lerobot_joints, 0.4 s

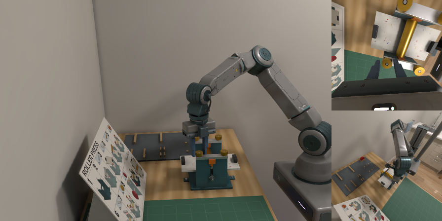R joints 49 41 80 99 139 -77 116, 539 31 160, 0 0 -100, -98 -21 0, 36. Torso joints 401. Base. Camera 790 1139 753, -11 -93 -35, -99 14 -4
{"j1.pos": 49.4, "j2.pos": 40.5, "j3.pos": 80.0, "j4.pos": 99.0, "j5.pos": 138.8, "j6.pos": -76.5, "j7.pos": 116.5, "grip.pos": 32, "t1.pos": 401.1, "forward.pos": 0.0, "left.pos": 0.0, "turn_left.pos": 0.0}

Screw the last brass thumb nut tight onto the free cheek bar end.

{"j1.pos": 49.3, "j2.pos": 40.1, "j3.pos": 79.5, "j4.pos": 99.0, "j5.pos": 139.3, "j6.pos": -76.3, "j7.pos": 118.1, "grip.pos": 14, "t1.pos": 401.1, "forward.pos": 0.0, "left.pos": 0.0, "turn_left.pos": 0.0}
